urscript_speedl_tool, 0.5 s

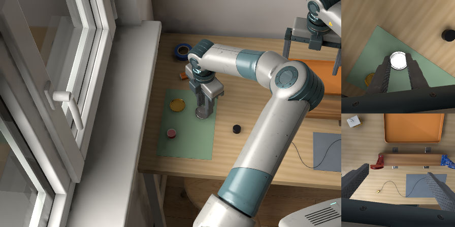R 311 1306 985, 0 100 0, 96 0 -27, 128. L 10 1494 982, 0 100 0, 58 0 -82, 33. Camera 1523, -5 84 54, 100 7 0

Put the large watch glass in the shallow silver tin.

speedl(in_tool([0.000, 0.000, 0.000, 0.00, 0.00, 0.00]), a=5) # right
rq_move(0) # right
speedl(in_tool([0.001, 0.000, 0.012, 0.00, 0.00, 0.00]), a=5) # left
rq_move(194) # left
